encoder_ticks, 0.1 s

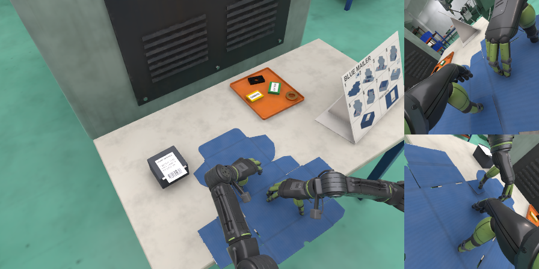R joints 52 24 -53 107 40 -82 32, 494 -28 17, -1 4 -100, 87 49 1, 96, tips 15 -12 123, 21 106 124, 4 108 125, -13 107 122, -28 104 102. L joints 70 5 -36 35 81 -77 -68, 636 18 34, 4 -22 -97, -15 96 -23, 75, tips 15 -1 124, 21 -92 126, 4 -92 125, -12 -92 121, -28 -93 108. Torso joints 313. Base. Camera 223 414 989, 56 -29 -77, -52 -85 -6
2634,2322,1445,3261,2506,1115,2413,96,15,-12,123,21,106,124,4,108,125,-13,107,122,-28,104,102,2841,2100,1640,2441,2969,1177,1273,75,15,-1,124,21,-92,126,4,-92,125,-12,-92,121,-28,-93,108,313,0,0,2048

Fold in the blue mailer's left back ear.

2635,2315,1438,3230,2530,1100,2404,89,15,-12,123,21,106,124,4,98,128,-13,107,122,-28,104,102,2839,2098,1643,2432,2972,1180,1264,73,15,-4,125,21,-91,126,4,-91,125,-12,-93,121,-28,-94,107,313,0,0,2048
